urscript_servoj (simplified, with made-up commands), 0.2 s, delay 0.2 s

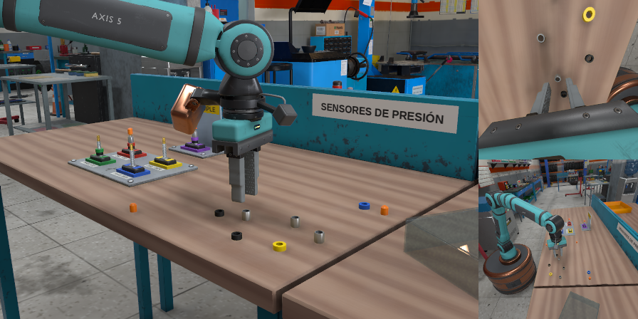R joints 13 20 84 0 76 -139, 834 -176 50, 0 0 -100, -80 -60 0, 30. Camera 543 -873 296, 36 90 -25, 92 -38 -2
servoj([0.2244, 0.3480, 1.4613, 0.0043, 1.3264, -2.4335])
rq_move(184)

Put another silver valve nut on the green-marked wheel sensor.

servoj([0.2260, 0.3515, 1.4697, 0.0023, 1.3122, -2.4349])
